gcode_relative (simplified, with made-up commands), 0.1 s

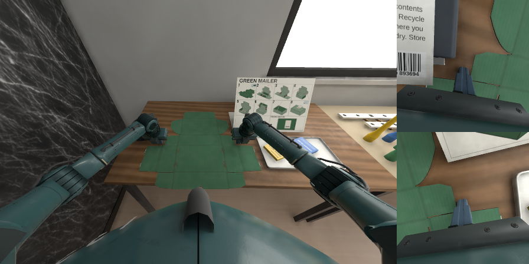R 584 -220 15, 31 0 -95, 0 -100 0, 0. L 584 206 15, 32 -1 -95, -1 -100 1, 0. Base. Head 0 45. Camera 109 0 564, 71 0 -71, 0 -100 0

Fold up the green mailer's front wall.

T1 G91 G1 X-8.0 Y3.1 Z0.1
T2 G91 G1 X-8.0 Y2.1 Z0.1
